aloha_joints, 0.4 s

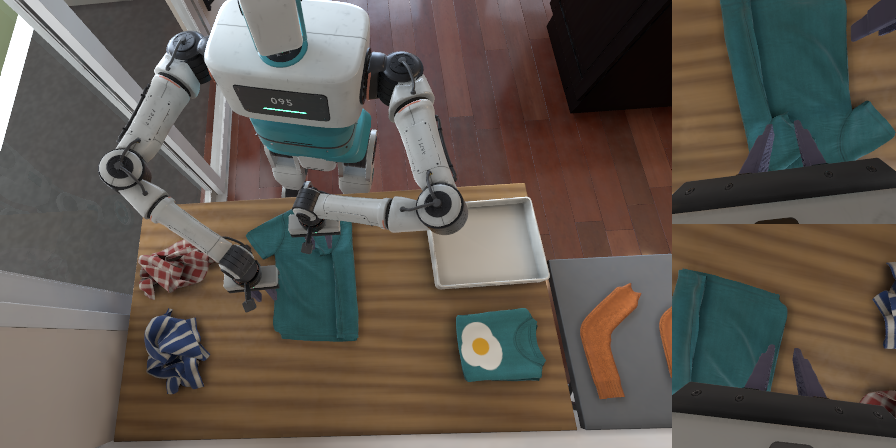R joints 91 15 -111 82 -95 63 -126, 531 -37 867, 17 5 -98, 27 -96 0, 34. L joints 93 26 -114 120 -105 71 -69, 356 87 869, 10 3 -99, 22 -97 0, 38. Torso joints 404. Base. Camera 595 250 1899, -28 -12 -95, -18 98 -7
[1.623, 0.452, -1.988, 2.100, -1.841, 1.246, -1.212, 0.30, 1.580, 0.254, -1.932, 1.425, -1.664, 1.102, -2.195, 0.26, 0.404, 0.000, 0.000, 0.000]

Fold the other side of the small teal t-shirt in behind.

[1.583, 0.181, -1.957, 1.980, -1.857, 1.283, -1.054, 0.27, 1.541, 0.204, -1.922, 1.293, -1.695, 1.024, -2.333, 0.24, 0.405, 0.000, 0.000, 0.000]
